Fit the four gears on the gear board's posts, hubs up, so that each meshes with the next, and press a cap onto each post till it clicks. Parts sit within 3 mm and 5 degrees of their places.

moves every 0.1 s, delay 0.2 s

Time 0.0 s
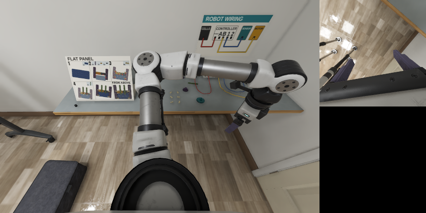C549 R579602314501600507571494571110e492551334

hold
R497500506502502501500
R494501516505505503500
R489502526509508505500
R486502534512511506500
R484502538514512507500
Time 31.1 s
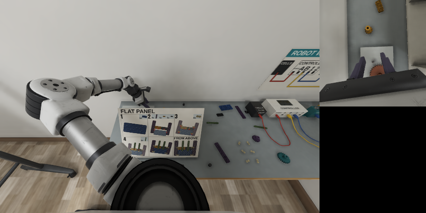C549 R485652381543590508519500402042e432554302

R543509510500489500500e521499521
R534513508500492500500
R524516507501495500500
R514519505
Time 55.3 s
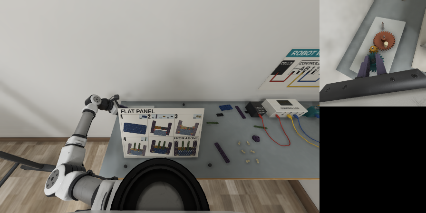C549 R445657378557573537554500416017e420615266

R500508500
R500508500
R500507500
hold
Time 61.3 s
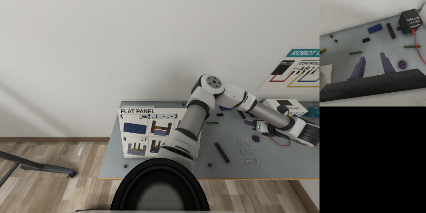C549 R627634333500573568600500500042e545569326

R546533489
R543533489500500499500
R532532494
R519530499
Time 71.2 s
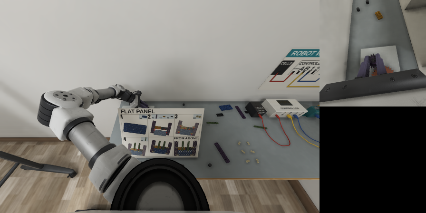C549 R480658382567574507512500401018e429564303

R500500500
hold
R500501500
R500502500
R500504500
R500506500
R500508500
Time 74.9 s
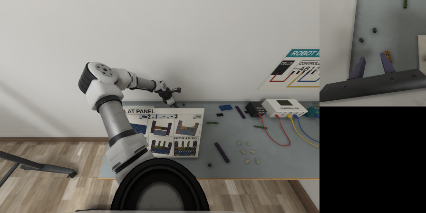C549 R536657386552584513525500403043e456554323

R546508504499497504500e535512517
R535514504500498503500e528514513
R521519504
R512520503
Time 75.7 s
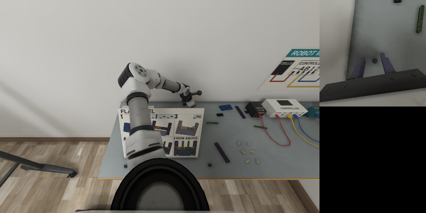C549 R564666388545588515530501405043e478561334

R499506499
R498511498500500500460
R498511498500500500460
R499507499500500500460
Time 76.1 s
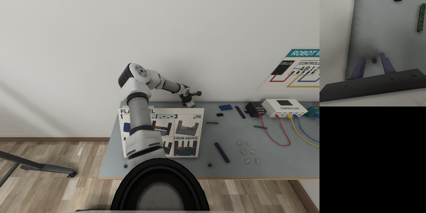C549 R563667388545588515530501405043e478562335

hold
hold
R500500500500500500468
hold
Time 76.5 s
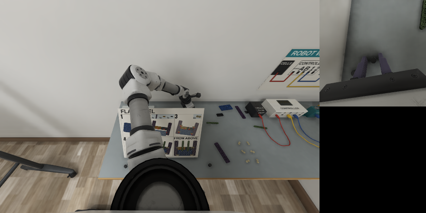C549 R563670387545588515530501405024e478563335

hold
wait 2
R500487500
R499473500
R495460499
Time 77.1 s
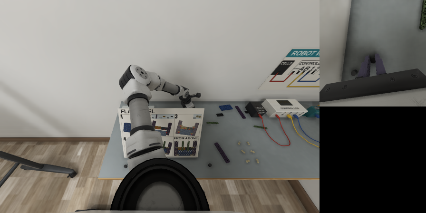C549 R563670387545588515530501405015e478563335

R487458498e479478488
R471469497499501500500e465489485
R456485497e457500483
R447496496499502500500
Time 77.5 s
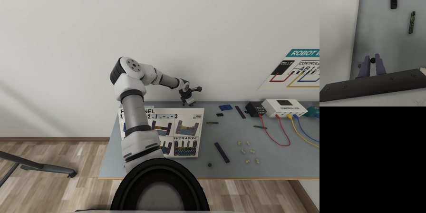C549 R559654387545588515530501405015e474555332

R446500495500502500500
R446500495500502500500
R446500495500502500500
R445500495
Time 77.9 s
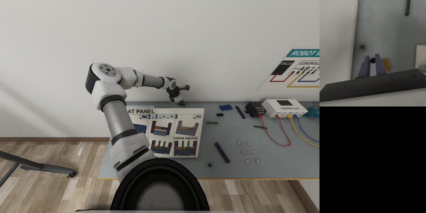C549 R539652385545588514528501404015e456555324

R445501495499502500500
R446501495
R446501495500502500500
R446500496500502500500
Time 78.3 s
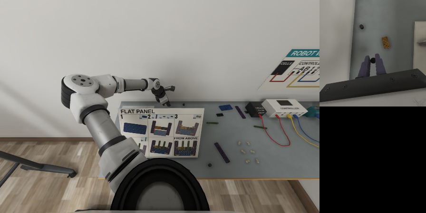C549 R517652384545588512525500403015e441558314

R445500496500502500500
R446500495e480507476
R446500495500502500500e483504477
R448500495e486506481
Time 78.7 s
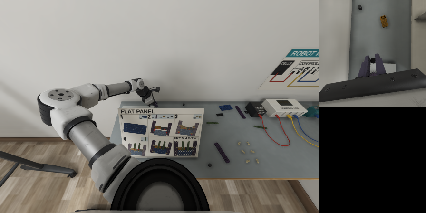C549 R495652382546588512523501403015e430563303

R453501496e488509484
R472504498500501500500
R490508500
R501507501
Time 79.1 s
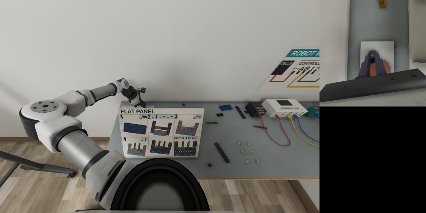C549 R475652381546588511521501402015e424565294

hold
hold
hold
R507501503
R514502505
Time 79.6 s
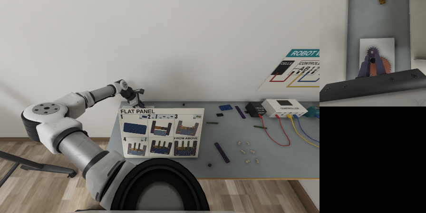C549 R474654381546588511521501402015e423567294

R516502505
R512503503
R507504502
R503506501
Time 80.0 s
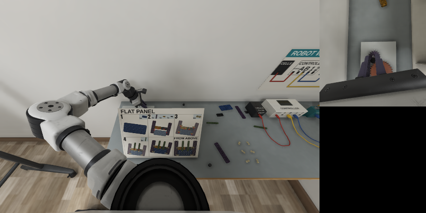C549 R478655382546588510521501402015e425567296

R500507500
R500507500
hold
hold
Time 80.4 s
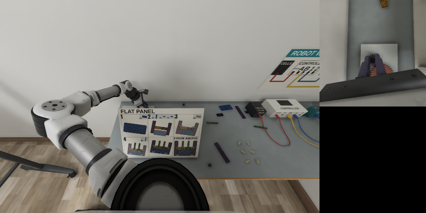C549 R480657383546588510521501402015e425569298

hold
R499503500
R499506500
R500507500
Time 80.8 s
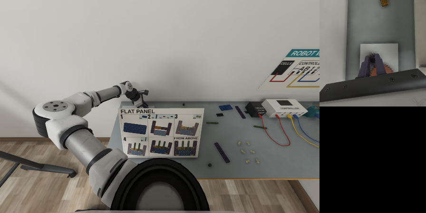C549 R480658383546588510521501402015e425569298

R500508500
hold
hold
R499502501
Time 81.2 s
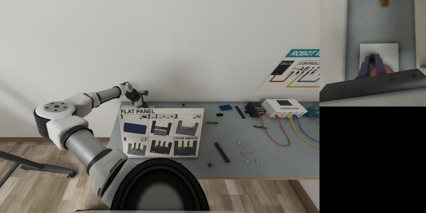C549 R480659383547588511521501402015e425570298

R499498501
R500497500
hold
hold
hold
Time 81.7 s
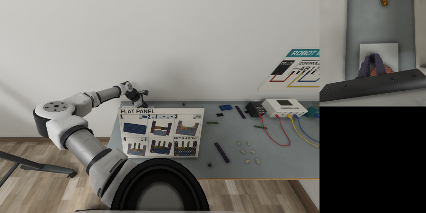C549 R480659382546588510521501402015e425570298

hold
R499497501500500500510
R499497501500500500509
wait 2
R500501499
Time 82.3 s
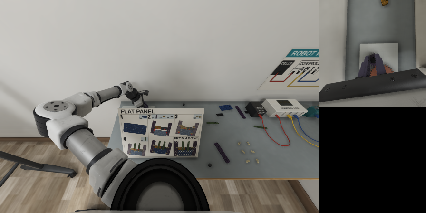C549 R480658383546588511521501402022e425569298

hold
hold
hold
hold
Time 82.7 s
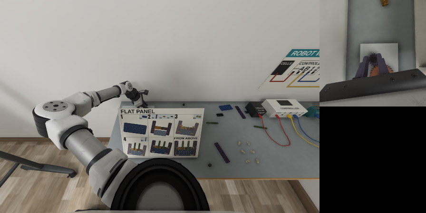C549 R480658383546588510521501402024e425569298

hold
R503489500500500500508
R507479501500498500500
R522481505500494500500
R538492508500489499500
R550499510500486499500
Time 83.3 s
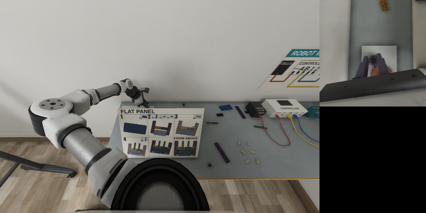C549 R482653383546588511523501403024e425567298

R552500510501484498500
R553500510501484498500e530472526
R552501511501485499500e536472529
R550502511501487499500e535481527
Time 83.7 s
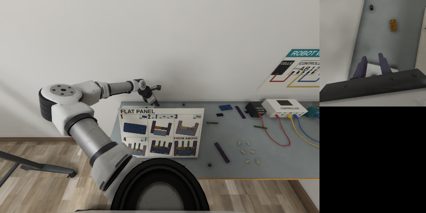C549 R501652387545587521541500409032e432560304

R547503510501489499500e530493524
R544504509501491499500e528498522
R543505509501492499500e529501522
R543507509501492500500e530505522
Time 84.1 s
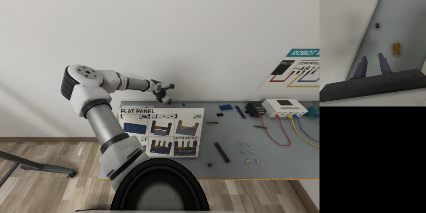C549 R521653391541586529556500417032e445552315

R543507510501492500500e529510521
R540508510501492499500e523516518
R536511510500493499500e518525516
R527514510500495500500e516526514
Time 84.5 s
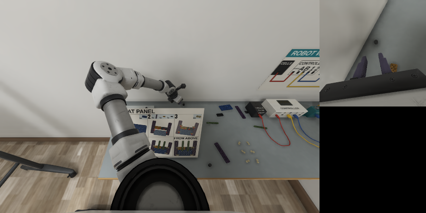C549 R539656394538586534565501424032e457554324

R519517510e515521511
R512518510e514517509
R509517509e512514507
R505511506
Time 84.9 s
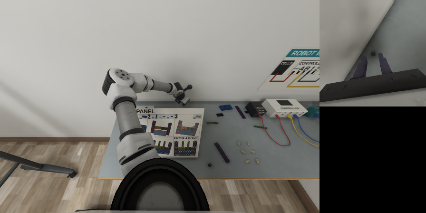C549 R549662398537586536569501428032e464563330

hold
hold
hold
hold
R502506502
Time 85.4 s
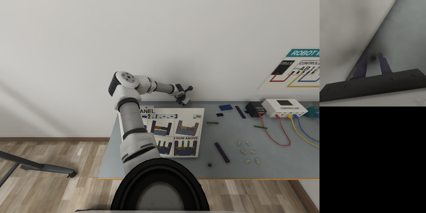C549 R551666400537586536569501427032e468567332

R504511503500500500468
R504512503
R502508502
hold
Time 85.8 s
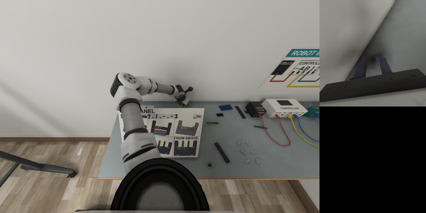C549 R552668400537586536569501427032e469569333

R500501500
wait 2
R500487500
R499472500
R494458499500501500500
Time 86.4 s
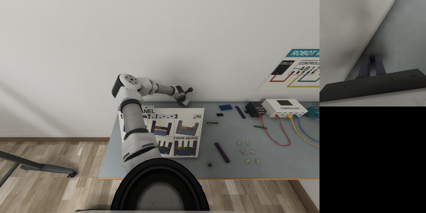C549 R552670401537586536569501428015e469571333

R485456495500502500500
R469468491500505500500
R455485487499508500500
R446497485499509499500
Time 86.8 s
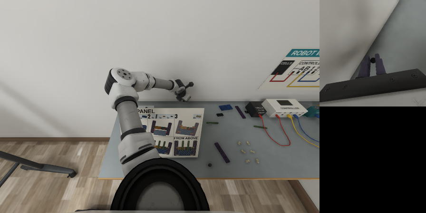C549 R550656400537586536568501427015e464562330

R445500483499509499500
R445501483500509500500
R446501483500509500500
R445501484499509500500
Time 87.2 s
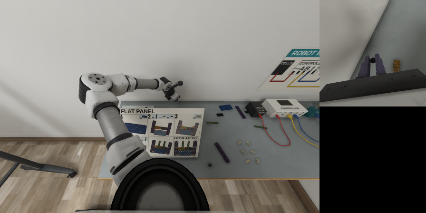C549 R530651395541586531560500420015e446562319

R445501484499509500500
R445501484500509500500
R445500484500509500500
R445500484500509500500
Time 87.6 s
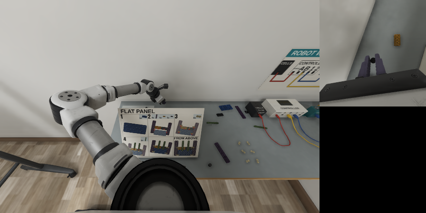C549 R508651388545586526549500413015e431568305

R445500484499510500500
R446501484499510500500
R446500484500509500500
R447500484500508500500
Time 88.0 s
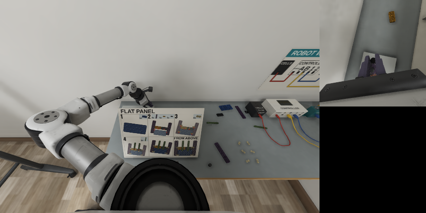C549 R482651382548585519536500407015e419576288

R451501485500508500500
R470505491500506500500
R489508497500504501500
R500507500
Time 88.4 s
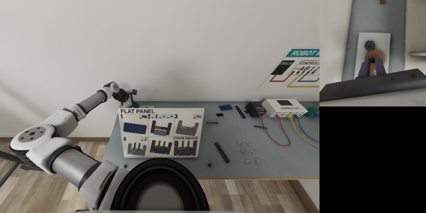C549 R462652376550585514525501403015e416580280

hold
hold
hold
R508501502
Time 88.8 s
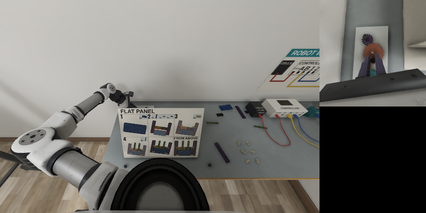C549 R461654375550586513523501403015e416581281

R514502504
R516503505
R512503504
R507504502
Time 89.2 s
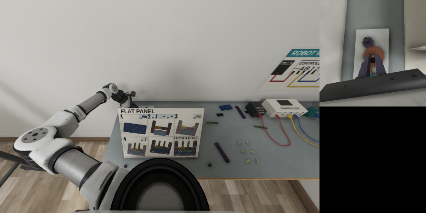C549 R465654376550586512523501403015e417581282

R503506500
R500507500
R500507500
R500505500
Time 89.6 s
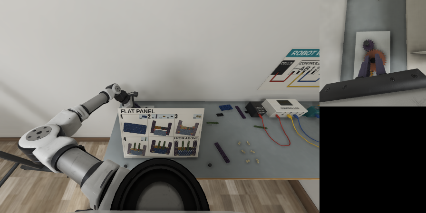C549 R467656377550586513523501403015e418581284

R500502500
hold
hold
R500503500
R500506500
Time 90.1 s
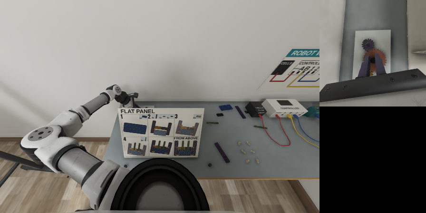C549 R467658377550586513523501403015e418582284

R500507500
R500507500
R500507500499500500500
R500507500
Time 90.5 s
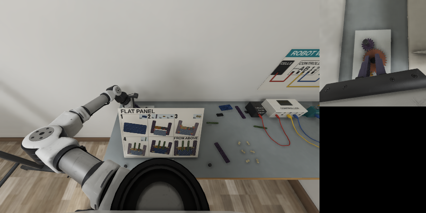C549 R467659377550586513523501403015e418583285

hold
hold
R500502500
R500498500
R500497500e500493501
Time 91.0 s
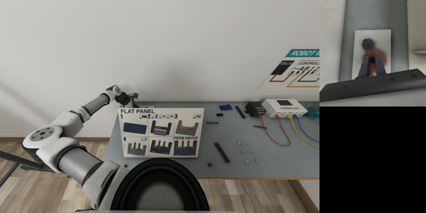C549 R467659377551585512523501403015e418584285

hold
hold
hold
hold
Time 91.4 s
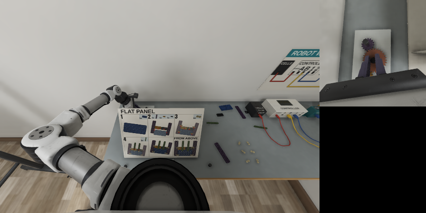C549 R467659377550586512523500403015e418582285

R500497500500500500510
R500497500500500500509
hold
hold
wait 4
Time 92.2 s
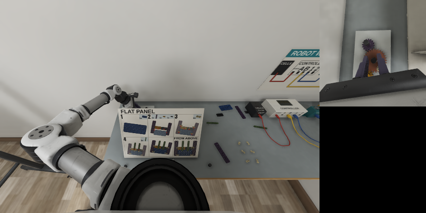C549 R467658377550586512523501403024e418582285

hold
R500490500500500500518
R499479500
R491471498501500499500
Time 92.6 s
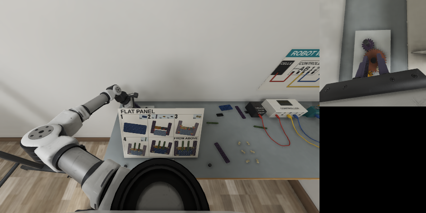C549 R467658377550586512523500403024e418582285

R482473494500500498500
R469482490500500497500
R459492488501500497500
R455499487501500497500
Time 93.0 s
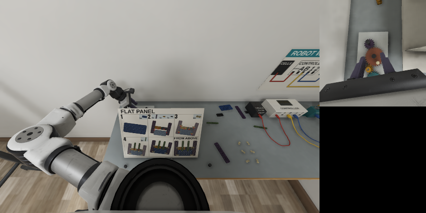C549 R462647376551585512523500403042e416578282

R459499488501501497500
R468500490500501497500
R477500493500500498500
R488500497
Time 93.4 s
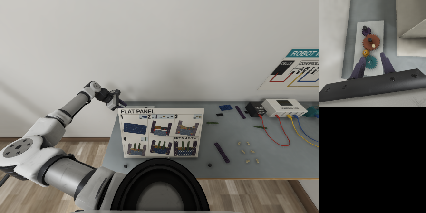C549 R445646371555583513522501403042e414580274

hold
R500500500
hold
hold
B496500503
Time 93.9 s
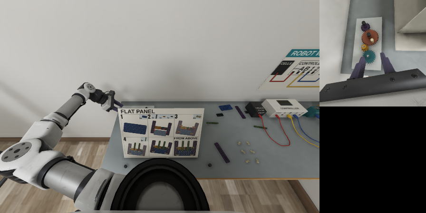C549 R441646370556582513523500403042e413581272

B486500512
B471500524
B456499536
B444499545
